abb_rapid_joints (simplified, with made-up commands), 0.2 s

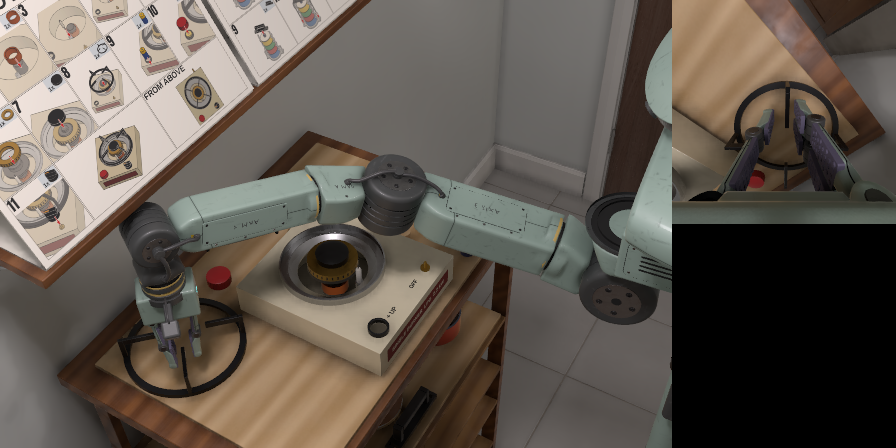R joints -6 106 -92 48 -77 99 -75, 799 342 89, 0 0 -100, 76 64 0, 25. Torso joints 594. Base. Camera 118 968 1172, 38 -62 -69, -88 -47 -7
MoveAbsJ [-6.2,105.7,-91.5,47.8,-77.4,99.4,-75.2], v10, fine, tool0;
g_MoveTo 25.1;
Set_torso [594.3];
Set_base [0.0,0.0,0.0];

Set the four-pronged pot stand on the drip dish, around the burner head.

MoveAbsJ [-6.8,105.4,-91.7,46.6,-77.6,99.4,-75.9], v30, fine, tool0;
